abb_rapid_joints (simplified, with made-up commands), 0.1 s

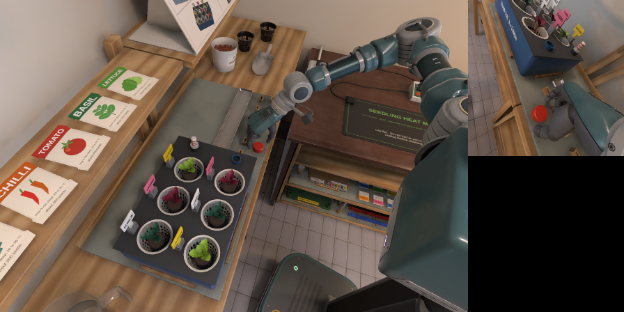R joints 81 74 -107 113 88 -32 -18, 454 -220 42, -1 0 -100, 62 79 -1, 35, tips 15 12 125, 15 81 125, 6 44 74, -10 40 66, -21 39 59. Torso joints 691. Base. Camera 277 320 731, 26 -53 -81, -87 -50 5
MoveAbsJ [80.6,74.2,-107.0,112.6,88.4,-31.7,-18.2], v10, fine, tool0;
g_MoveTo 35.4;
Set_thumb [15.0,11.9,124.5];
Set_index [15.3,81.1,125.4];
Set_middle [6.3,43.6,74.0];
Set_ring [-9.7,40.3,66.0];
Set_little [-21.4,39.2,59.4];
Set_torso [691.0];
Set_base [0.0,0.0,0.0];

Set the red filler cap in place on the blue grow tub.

MoveAbsJ [80.8,73.1,-109.5,111.4,88.1,-29.4,-18.4], v100, fine, tool0;
g_MoveTo 29.6;
Set_thumb [15.0,17.9,124.5];
Set_index [15.3,76.1,125.4];
Set_middle [5.3,43.6,74.0];
Set_ring [-9.8,40.3,65.0];
Set_little [-20.4,39.2,59.5];
Set_base [-0.2,0.1,0.0];
